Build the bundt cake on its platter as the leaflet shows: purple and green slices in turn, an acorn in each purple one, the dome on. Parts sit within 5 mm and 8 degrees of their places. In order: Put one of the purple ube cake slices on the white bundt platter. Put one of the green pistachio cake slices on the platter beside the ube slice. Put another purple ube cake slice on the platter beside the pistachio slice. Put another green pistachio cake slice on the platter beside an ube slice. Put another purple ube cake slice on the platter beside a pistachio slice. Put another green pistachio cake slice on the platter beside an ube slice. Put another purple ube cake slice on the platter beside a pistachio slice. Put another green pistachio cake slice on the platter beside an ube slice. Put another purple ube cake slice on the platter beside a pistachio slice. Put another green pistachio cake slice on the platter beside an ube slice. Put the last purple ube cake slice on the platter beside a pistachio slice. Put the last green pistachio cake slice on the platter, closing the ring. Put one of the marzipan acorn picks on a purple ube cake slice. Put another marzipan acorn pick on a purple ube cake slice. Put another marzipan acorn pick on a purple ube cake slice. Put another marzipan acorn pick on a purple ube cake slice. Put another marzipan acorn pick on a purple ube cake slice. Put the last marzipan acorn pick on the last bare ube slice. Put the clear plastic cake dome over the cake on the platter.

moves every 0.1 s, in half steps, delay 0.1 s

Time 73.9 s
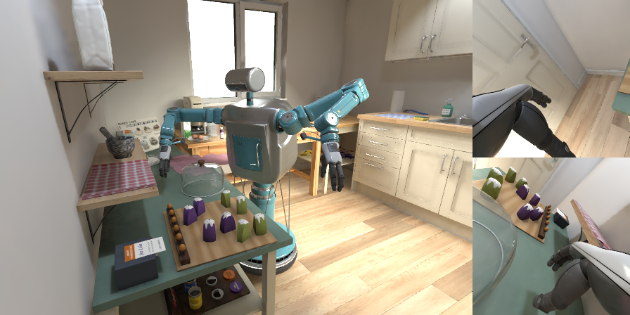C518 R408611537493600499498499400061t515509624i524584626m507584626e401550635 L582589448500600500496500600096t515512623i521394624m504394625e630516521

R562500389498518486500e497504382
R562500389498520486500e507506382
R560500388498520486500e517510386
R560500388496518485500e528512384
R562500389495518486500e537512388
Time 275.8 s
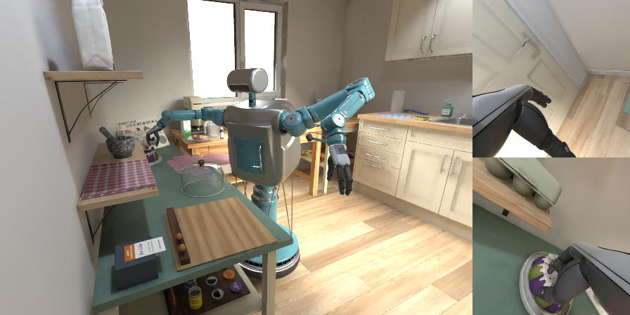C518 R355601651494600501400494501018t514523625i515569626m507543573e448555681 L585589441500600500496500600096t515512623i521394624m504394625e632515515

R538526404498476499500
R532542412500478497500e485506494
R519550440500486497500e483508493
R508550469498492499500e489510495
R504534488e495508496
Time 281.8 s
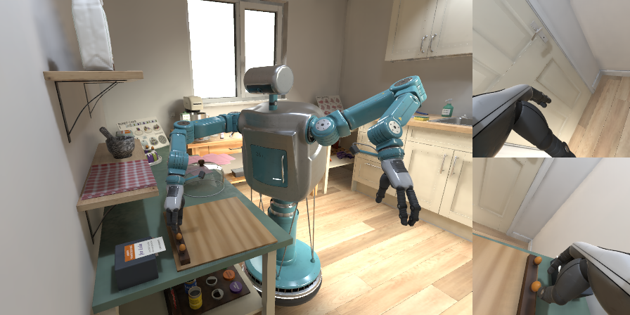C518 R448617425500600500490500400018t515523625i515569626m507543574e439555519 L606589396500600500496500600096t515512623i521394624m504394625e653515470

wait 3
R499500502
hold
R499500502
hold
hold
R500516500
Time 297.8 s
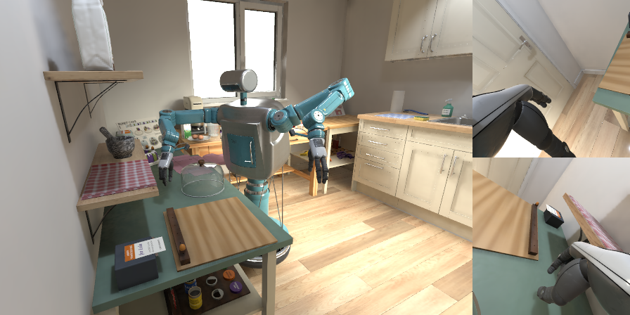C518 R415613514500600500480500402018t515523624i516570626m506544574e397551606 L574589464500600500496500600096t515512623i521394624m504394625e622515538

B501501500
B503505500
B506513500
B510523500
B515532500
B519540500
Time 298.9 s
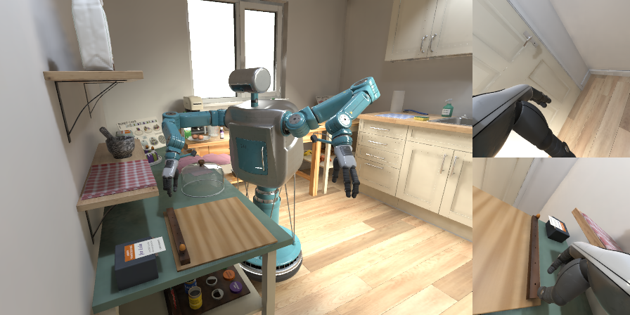C518 R432613478500600500480500402018t515523624i516570626m506544574e415551567 L591589429500600500496500600096t515512623i521394624m504394625e639515499

B528558500
B527556501
B525553501
B522548500
B519542500
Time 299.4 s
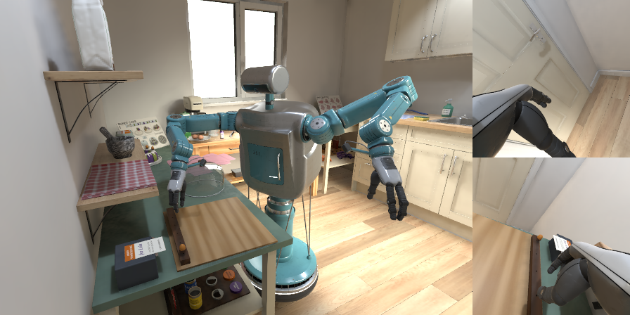C518 R446613446500600500480500402018t515523624i516570626m506544574e429551535 L605589397500600500495500600096t515512623i521394624m504394625e654515468

B516534500
B513526500
B509517500
B504508500
hold
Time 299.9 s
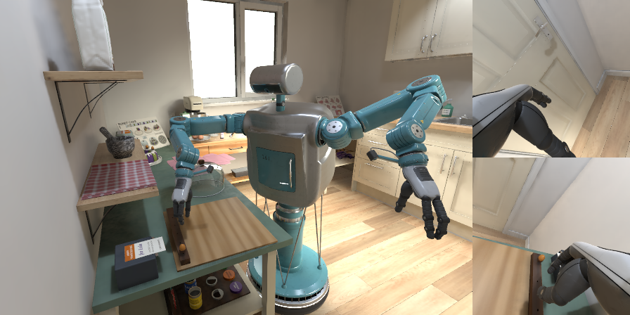C518 R453613431500600500480500402018t515523624i516570626m506544574e434551523 L612589382500600500496500600096t515512623i521394624m504394625e659515456

hold
hold
hold
hold
hold
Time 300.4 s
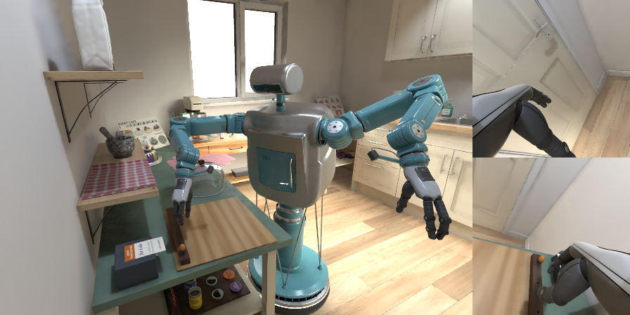C518 R453613431500600500480500402018t515523624i516570626m506544574e434551523 L612589382500600500496500600096t515512623i521394624m504394625e659515456

R501500478500498500500
R503500455500494500500
R505504429500490500500
R505506415500488500500
R503514428500490500500
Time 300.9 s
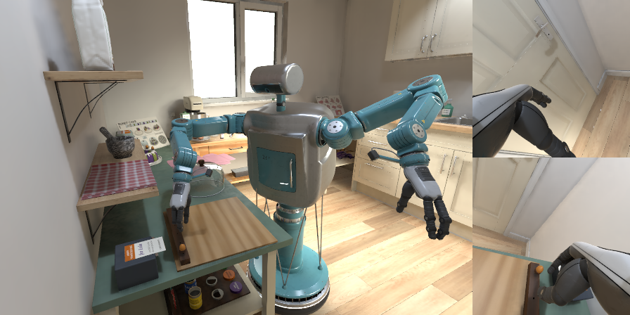C518 R454614417500600501487501401018t515523624i516570626m506544574e441553511 L612589382500600500495500600096t515512623i521394624m504394625e659515455

R498520452497492500500
R496516475497496500500
R498508489
hold
hold
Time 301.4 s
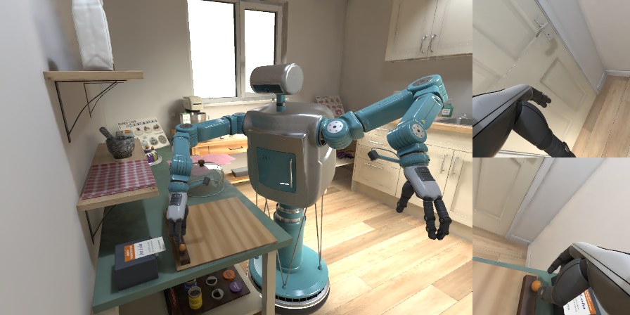C518 R454617410500600500490500400018t515523624i516570626m506544574e445556505 L612589382500600500496500600096t515512623i521394624m504394625e659515455

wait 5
R499500502
hold
hold
hold
R500514500500498500500
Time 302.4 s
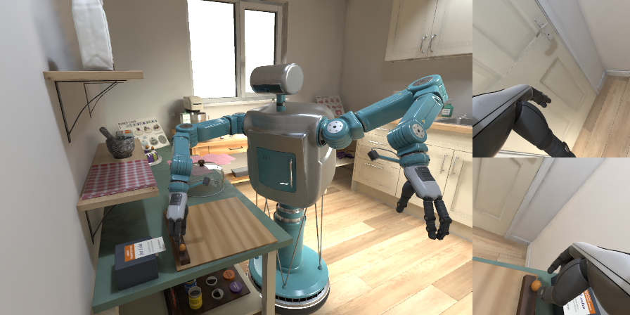C518 R454617410500600500490500401018t515523624i516570626m506544574e445556505 L612589382500600500496500600096t515512623i521394624m504394625e659515455

R500530500
R500544500
R500548500t500502500i500496500e508518493
R500536500t500505500i500494500
R500522500i500494500
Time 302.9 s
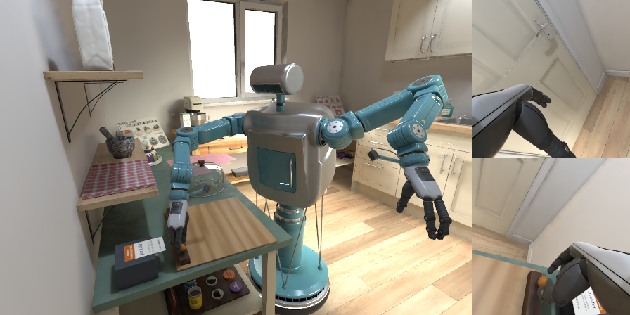C518 R453625410500600500491500400018t515524624i516569626m506544574e446560504 L612589382500600500496500600096t515512623i521394624m504394625e659515455

Rt500504500i500494499
Rt500504500i500494500
Ri500494500
Rt500501500i500499500
Rt500504499i501496498m500500499
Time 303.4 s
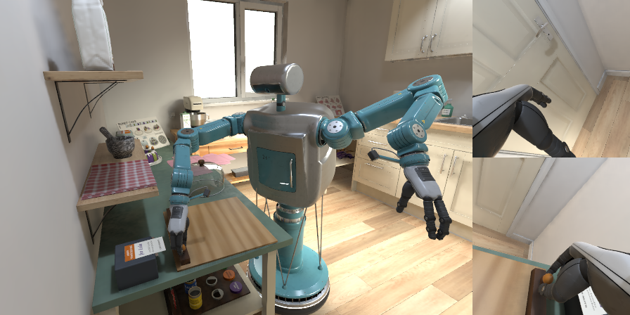C518 R454628410500600500491500400009t515529624i515562626m506544574e446562504 L612589382500600500496500600096t515512623i521394624m504394625e659515455

Rt500509498i501492497m500500497
Rt500510497i501491497
R500490500t500511497i501490497m500500497
R500480500t501511497m500500497
R500466500m500500497
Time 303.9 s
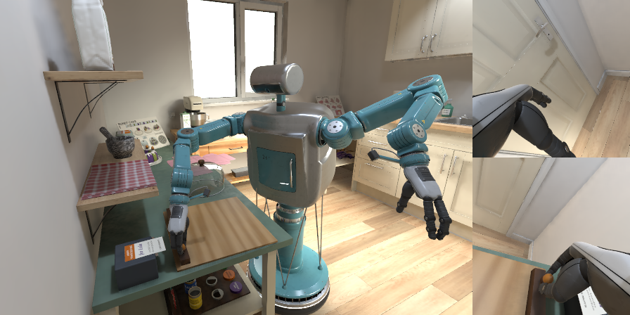C518 R453627410500600500491500400007t515530624i516560625m506544571e446561504 L612589382500600500496500600096t515512623i521394624m504394625e659515455

R502458501m500500497
R508456503
R517458507m500500497
R524466515
R525472523
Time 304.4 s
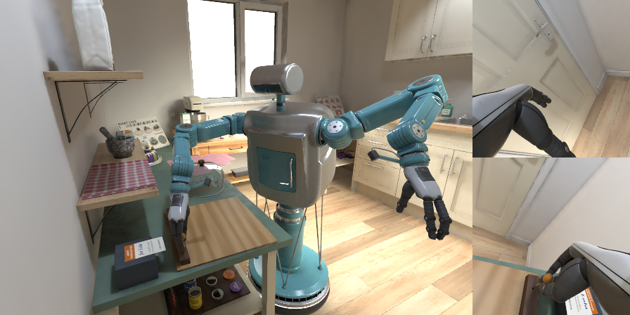C518 R456616412500600500491500400007t515531624i516560625m506544567e444555507 L612589381500600500496500600096t515512623i521394624m504394625e659515455

R511472533503502500500m500500497
R491466543503506500500e476470537
R475470571500510500500e463468564
R463478597500514500500
R456486611501518498500
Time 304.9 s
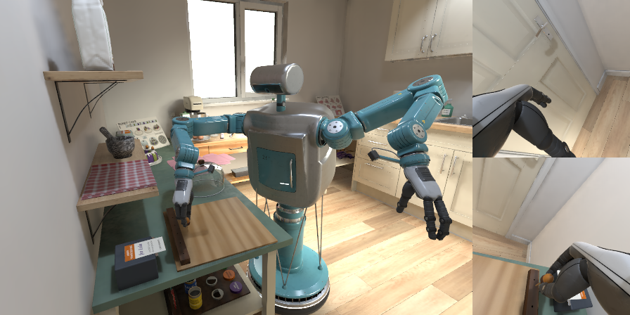C518 R455608425499600500485500401007t515531624i516560625m507544563e435548521 L612589381500600500496500600096t515512623i521394624m504394625e659515455

R452494616501520498500
R452498616503518500500e473494612
R452500616503518500500e482494616
R452500616503518500500e492500616
R450500615500518500500e502506623
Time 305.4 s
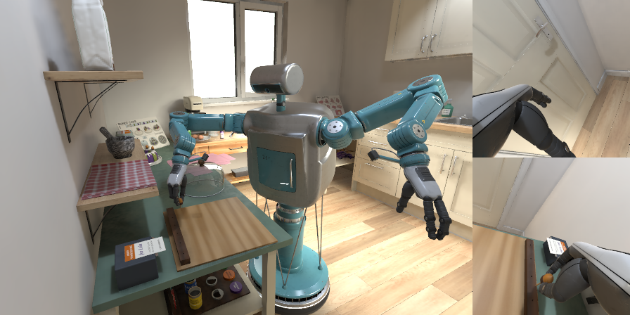C518 R442607456500600500468500405007t515531624i516560625m507544563e429547552 L612589381500600500496500600096t515512623i521394624m504394625e659515455

R448500615500518500500e513508621
R449502617503520500500
R450500615503520500500
R449500614503518500500
R449500614501518498500
